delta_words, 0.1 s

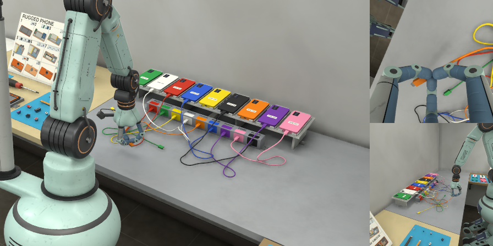R -204 961 1419, -2 100 -2, 48 3 88, 2, tips 0 -8 133, 9 5 130, -7 5 133. Base. Camera 1019, 0 53 85, 100 0 0

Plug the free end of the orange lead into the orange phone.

R right 60 up 18 near 5 tipnear 1 ccw 16 tipleft 1 close 2t500504498i500500500m506496496 B500500500
